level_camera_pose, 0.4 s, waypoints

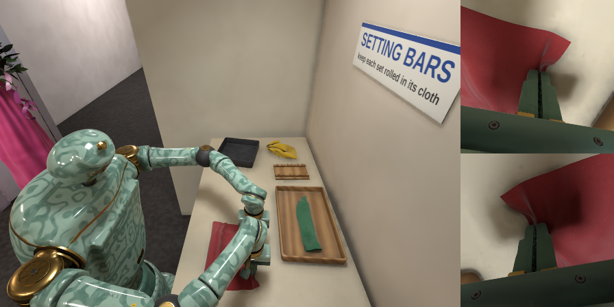R 33 773 410, 0 100 0, -100 0 9, 2. L 48 772 547, -1 100 0, 100 1 -8, 2. Base. Camera 786, -3 57 82, 100 5 0
R508693353500600500400500509002 L512693387499600500600501492002 B500500500

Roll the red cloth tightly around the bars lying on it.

R506689353499600500400499509003 L509689387499600500600501492003
